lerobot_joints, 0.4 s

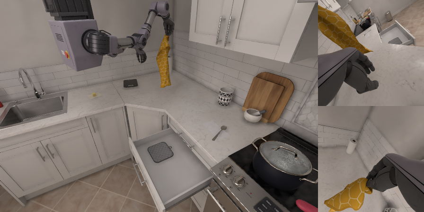R joints 78 -17 58 -1 -100 -1, 706 -77 880, -1 4 -100, 96 29 0, 0, tips 14 43 124, 21 54 126, 5 48 126, -11 47 122, -28 49 109. L joints 57 7 53 44 -110 -82, 635 234 605, 0 0 -100, 3 100 0, 27, tips 15 -26 125, 22 -67 125, 5 -68 125, -13 -68 122, -33 -69 109. Torso joints 796. Base. Camera -322 -1050 1052, 58 62 -53, 72 -69 -3
{"right_j1.pos": 77.8, "right_j2.pos": -16.9, "right_j3.pos": 58.3, "right_j4.pos": -1.0, "right_j5.pos": -99.8, "right_j6.pos": -1.0, "right_grip.pos": 0, "right_thumb_x.pos": 14.1, "right_thumb_y.pos": 43.4, "right_thumb_z.pos": 124.2, "right_index_x.pos": 21.0, "right_index_y.pos": 54.4, "right_index_z.pos": 126.3, "right_middle_x.pos": 5.0, "right_middle_y.pos": 48.0, "right_middle_z.pos": 125.9, "right_ring_x.pos": -10.7, "right_ring_y.pos": 46.6, "right_ring_z.pos": 121.5, "right_little_x.pos": -28.4, "right_little_y.pos": 48.6, "right_little_z.pos": 109.5, "left_j1.pos": 57.4, "left_j2.pos": 6.8, "left_j3.pos": 53.3, "left_j4.pos": 43.5, "left_j5.pos": -110.2, "left_j6.pos": -82.0, "left_grip.pos": 28, "left_thumb_x.pos": 15.0, "left_thumb_y.pos": -25.8, "left_thumb_z.pos": 124.5, "left_index_x.pos": 22.3, "left_index_y.pos": -67.2, "left_index_z.pos": 125.1, "left_middle_x.pos": 5.0, "left_middle_y.pos": -67.8, "left_middle_z.pos": 125.0, "left_ring_x.pos": -12.6, "left_ring_y.pos": -67.9, "left_ring_z.pos": 121.7, "left_little_x.pos": -32.6, "left_little_y.pos": -68.6, "left_little_z.pos": 109.3, "t1.pos": 796.0, "forward.pos": 0.0, "left.pos": 0.0, "turn_left.pos": 0.0}

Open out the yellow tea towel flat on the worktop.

{"right_j1.pos": 79.9, "right_j2.pos": -18.2, "right_j3.pos": 53.2, "right_j4.pos": -0.1, "right_j5.pos": -96.6, "right_j6.pos": 0.9, "right_grip.pos": 0, "right_thumb_x.pos": 17.3, "right_thumb_y.pos": 63.8, "right_thumb_z.pos": 115.3, "right_index_x.pos": 20.1, "right_index_y.pos": 40.1, "right_index_z.pos": 120.5, "right_middle_x.pos": 5.0, "right_middle_y.pos": 40.9, "right_middle_z.pos": 122.1, "right_ring_x.pos": -11.2, "right_ring_y.pos": 47.3, "right_ring_z.pos": 121.5, "right_little_x.pos": -28.4, "right_little_y.pos": 48.9, "right_little_z.pos": 109.4, "left_j1.pos": 57.4, "left_j2.pos": 6.9, "left_j3.pos": 53.3, "left_j4.pos": 43.6, "left_j5.pos": -110.2, "left_j6.pos": -82.0, "left_grip.pos": 28, "left_thumb_x.pos": 15.1, "left_thumb_y.pos": -25.6, "left_thumb_z.pos": 124.6, "left_index_x.pos": 22.4, "left_index_y.pos": -67.1, "left_index_z.pos": 125.2, "left_middle_x.pos": 5.0, "left_middle_y.pos": -67.7, "left_middle_z.pos": 125.0, "left_ring_x.pos": -12.7, "left_ring_y.pos": -67.9, "left_ring_z.pos": 121.8, "left_little_x.pos": -33.1, "left_little_y.pos": -69.1, "left_little_z.pos": 109.3, "t1.pos": 796.0, "forward.pos": 0.1, "left.pos": 0.1, "turn_left.pos": 0.0}
